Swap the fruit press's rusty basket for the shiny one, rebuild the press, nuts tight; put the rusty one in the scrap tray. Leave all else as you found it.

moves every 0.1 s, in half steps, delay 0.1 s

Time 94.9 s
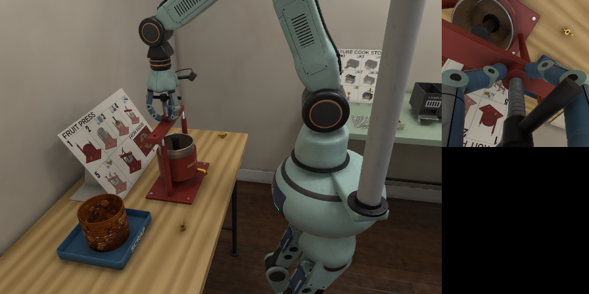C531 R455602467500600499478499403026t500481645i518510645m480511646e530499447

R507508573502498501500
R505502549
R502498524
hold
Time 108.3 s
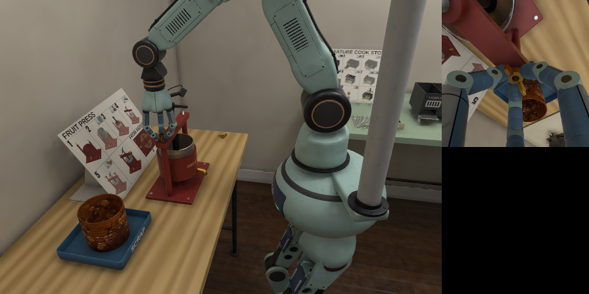C531 R450614457500600500513500401013t500485645i514507646m488506645e521503445

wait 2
R500502500t500513494i480490488m517491490
R500504500t500514493m518491489
Rt500504498i493496497m506497497
Rt500498500i502500500m499501500
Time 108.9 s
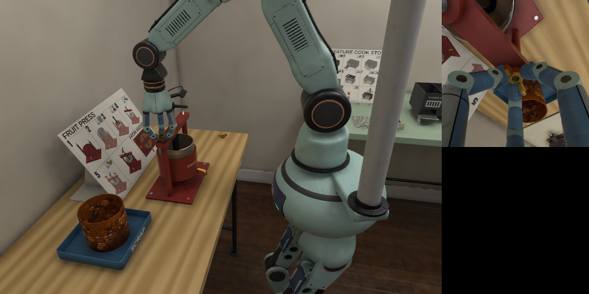C531 R450614457500600500513500401012t500486645i513507646m489506645e521503446

Rt500496500i504501500m497502500
Rt500494500i505503500m496503500
Rt500481500i516510500m483511500
Rt500477501i516511501m480512501
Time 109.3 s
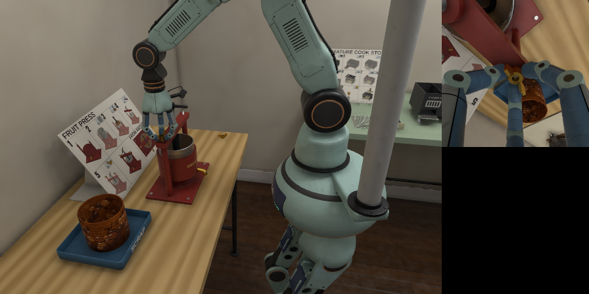C531 R450614457500600500513500401022t500480645i518509646m485508645e521503446

Rt500485501m485509501
Rt500495501
hold
R501500498
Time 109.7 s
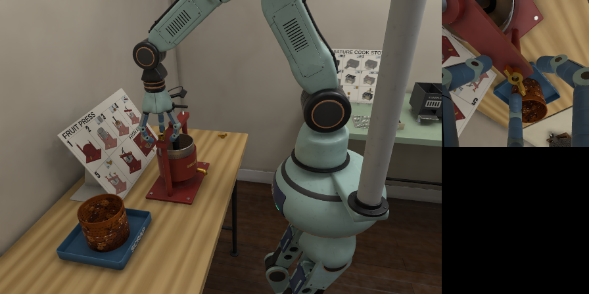C531 R450614457500600500513500401059t500462647i532519647m468519646e521503446

R499498490508500502500
R496496479519500504500
R497494473523500504500
R500496475521500503500
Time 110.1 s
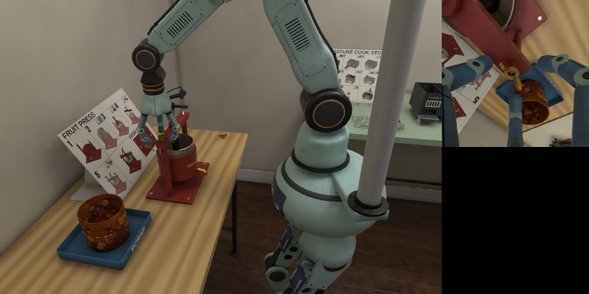C531 R450613453498599512513512402059t500462647i533519647m468519646e522503442

R513498489
R528498499504500500500
R534498496
R533500482
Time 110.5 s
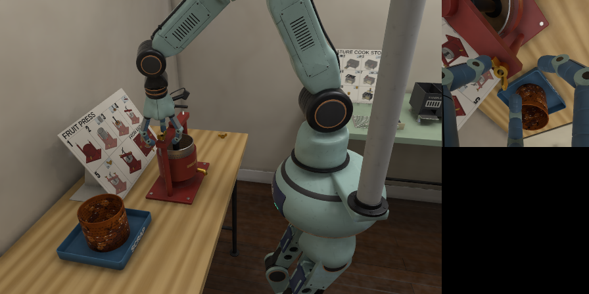C531 R454613452497598517513518402060t500461647i533519647m468519646e526501440

R520500468
R507502463t500502499
R491500463t500503499
R478500469t500504499
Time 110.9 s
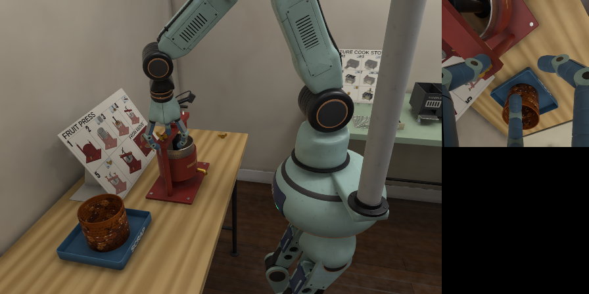C531 R456613445497598518513518402061t500459647i533519647m468519646e527500438

R468502480t500505499
R463502493
R463500509t500503500
R468500524
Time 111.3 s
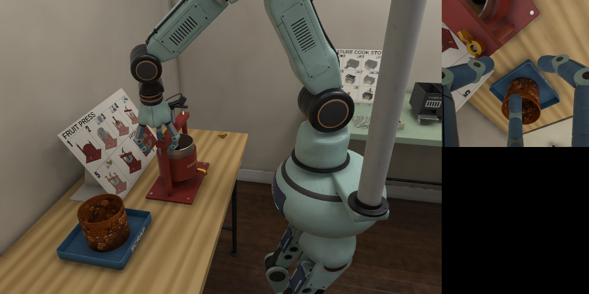C531 R449613443498598518512518402057t500465646i533519647m468519646e521503437

R481502533
R496502537t500497501
R512500536t500496501
R524500532t500494501
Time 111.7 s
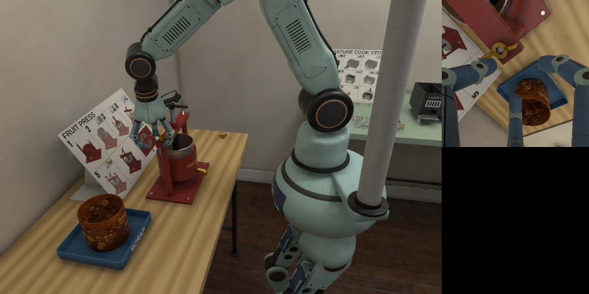C531 R447613449498598517513517402056t500467646i533519647m468519646e520504439

R533500519t500494501
R539500504t500494501
R536500488
R530500475
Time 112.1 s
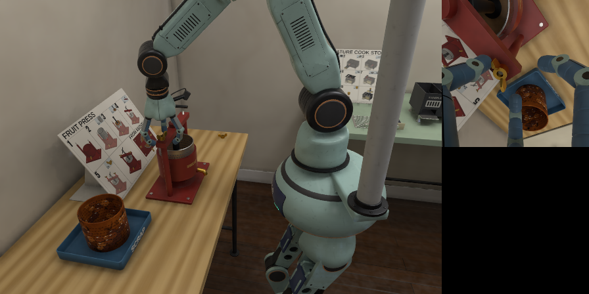C531 R455614452497598517513518402061t500459647i533519647m468519646e526501440

R517500466t500501500
R503500463t500503500
R487500465
R474500472t500505499
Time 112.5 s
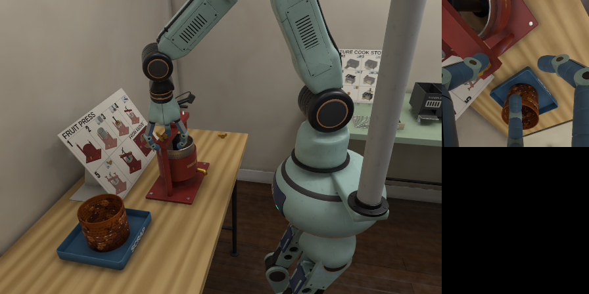C531 R456614444497598518513518402062t500457648i533519647m468519646e526500438

R466502483t500506499
R463500497t500506499
R465500513t500504499
R471500527
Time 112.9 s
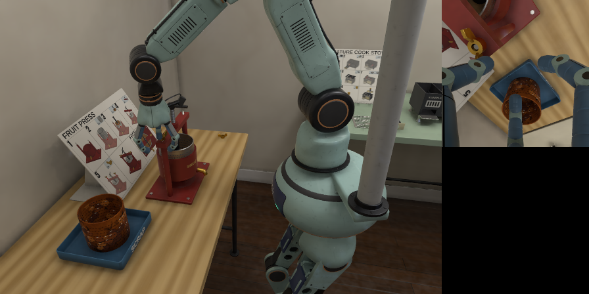C531 R449613443498598517512518402057t500465646i533519647m468519646e521503437

R485502535t500499500
R497502537t500497501
R514500536t500495501
R527500526t500494501
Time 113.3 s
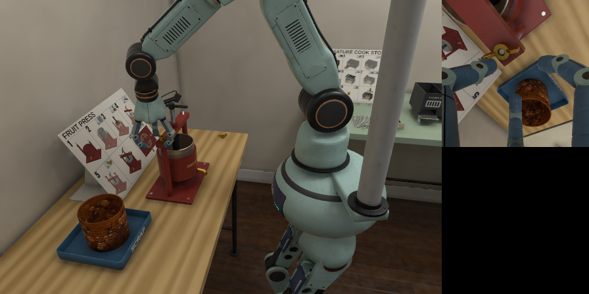C531 R448614451498598517513517402056t500466646i533519647m468519646e521503440

R535500515t500494501
R538500501t500495501
R536500486t500497501
R529500473
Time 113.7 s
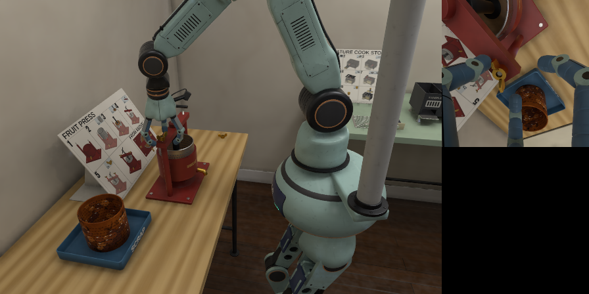C531 R455614451497598517513518402061t500459647i533519647m468519646e526501440

R513500464t500501500
R498500462t500503499
R485500466t500504499
R473500474t500506499
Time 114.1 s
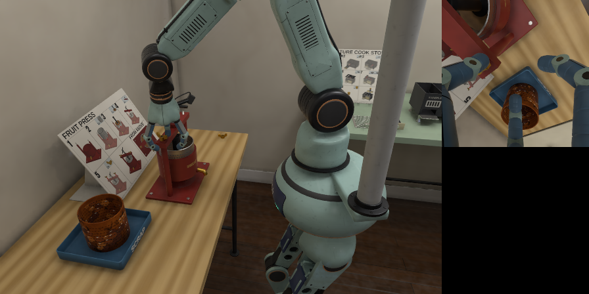C531 R456614444497598518513518402062t500458647i533519647m468519646e526501437

R464502487t500506499
R461502501t500505499
R465500517t500503499
R474500529t500501500
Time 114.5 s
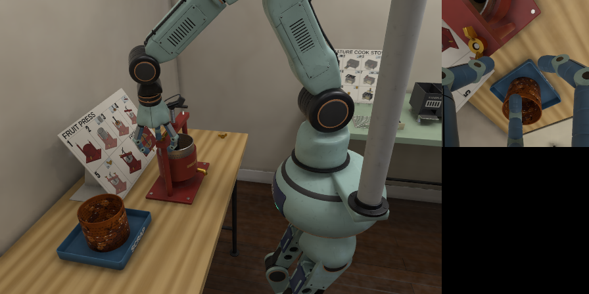C531 R448614444498598517512518402057t500466646i533519647m468519646e520504437

R489502535t500498501
R502500538t500497501
R517500535t500495501
R529500526t500494501
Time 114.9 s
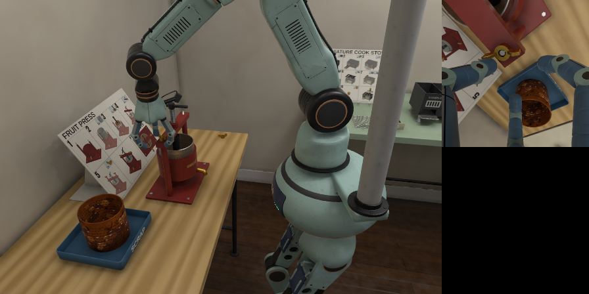C531 R448614451498598517513517402056t500467646i533519647m468519646e521503440

R537500512t500494501
R539500496t500494501
R533500482t500497501
R524500470
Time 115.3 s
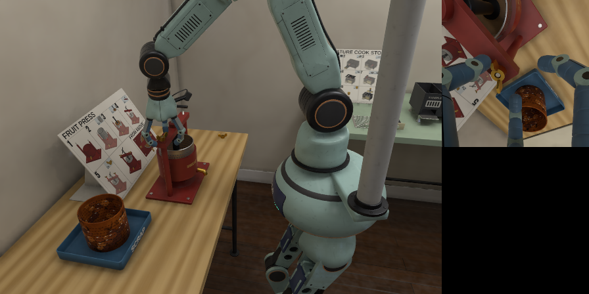C531 R456614451497598517513518402062t500458647i533519647m468519646e526501440

R509500464t500502500
R495500463t500503500
R481502469t500505499
R470502476t500506499
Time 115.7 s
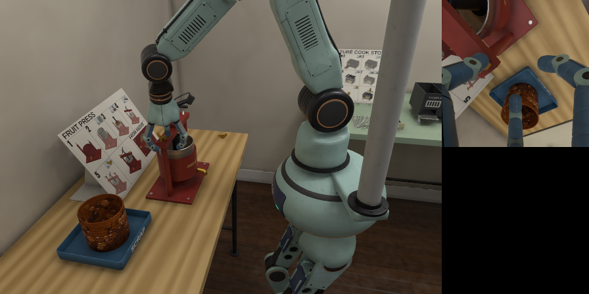C531 R456614444497598518513518402063t500457648i533519647m468519646e527500438

R465500489t500507499
R463500505
R468500521
R476502530
